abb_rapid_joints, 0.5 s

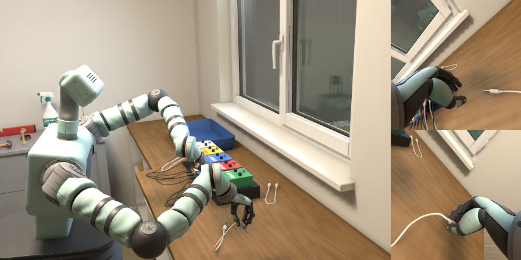R joints 62 56 -40 103 78 -90 68, 597 -198 140, 0 1 -100, 98 18 0, 6, tips 12 28 105, 20 46 106, 4 49 106. L joints 117 38 -103 101 98 -92 144, 550 46 155, 0 -1 -100, -91 -41 0, 20, tips 13 -23 104, 20 -56 106, 6 -56 105. Torso joints 185. Base. Camera 330 -1361 804, 11 95 -29, 99 -13 -5
T_ROB_R: MoveAbsJ [62.5,55.6,-39.5,102.6,77.7,-90.4,68.4], vmax, fine, tool0;
T_ROB_R: g_MoveTo 6.5;
T_ROB_R: Set_thumb [12.3,28.3,104.8];
T_ROB_R: Set_index [19.9,46.3,105.7];
T_ROB_R: Set_middle [4.2,48.5,106.1];
T_ROB_L: MoveAbsJ [117.4,38.2,-102.5,100.8,97.8,-92.2,143.9], vmax, fine, tool0;
T_ROB_L: g_MoveTo 20.4;
T_ROB_L: Set_thumb [12.6,-22.7,104.4];
T_ROB_L: Set_index [20.2,-55.9,105.6];
T_ROB_L: Set_middle [5.7,-55.6,105.1];
Set_torso [185.2];
Set_base [0.0,0.0,0.0];

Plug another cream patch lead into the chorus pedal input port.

T_ROB_R: MoveAbsJ [53.3,58.9,-37.0,95.8,73.0,-76.1,53.1], vmax, fine, tool0;
T_ROB_R: g_MoveTo 0.0;
T_ROB_R: Set_thumb [14.4,49.8,96.3];
T_ROB_R: Set_index [17.4,35.3,100.8];
T_ROB_R: Set_middle [4.5,37.1,99.9];
T_ROB_L: MoveAbsJ [114.4,26.2,-101.0,84.5,98.0,-91.4,139.4], vmax, fine, tool0;
T_ROB_L: g_MoveTo 20.1;
T_ROB_L: Set_thumb [12.4,-22.7,104.4];
T_ROB_L: Set_middle [5.7,-55.0,105.4];
